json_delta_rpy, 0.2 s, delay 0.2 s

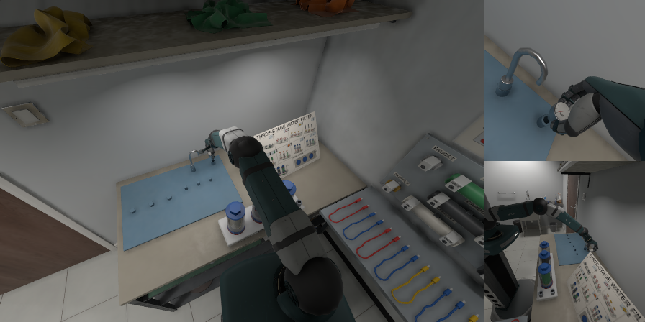R 782 202 102, 0 0 -100, 97 25 0, 35, tips 15 21 124, 24 71 125, 6 71 125. Base. Head -10 49. Camera 17 160 893, 65 -11 -75, -17 -98 0

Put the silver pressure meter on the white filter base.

{"arm": {"position": {"x": -22.5, "y": -33.4, "z": 18.2}, "rotation": {"roll": 0.1, "pitch": -0.2, "yaw": -2.3}, "grip": 0.21}}
